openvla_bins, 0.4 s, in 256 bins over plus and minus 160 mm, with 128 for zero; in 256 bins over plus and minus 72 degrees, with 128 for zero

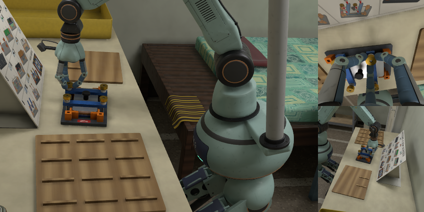R -291 -74 1698, -11 87 47, 53 -35 77, 21, tips 0 -18 146, 16 9 146, -17 7 146. Base. Camera 837, 11 -88 -47

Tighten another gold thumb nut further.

129 128 128 133 83 104 54 128 123 129 134 131 129 123 132 129 128 128 128
